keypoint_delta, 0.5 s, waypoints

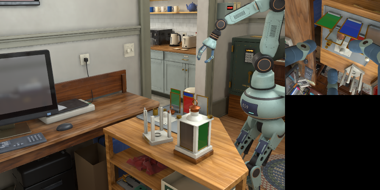R 392 329 1849, -46 88 6, 33 23 -91, 56, tips 0 -36 147, 31 18 146, -31 18 146. Base. Camera 693, -1 30 95, 100 3 0

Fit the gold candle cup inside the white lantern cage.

R498500498499500505502502497t500500500i501501501m499501501 B543508500
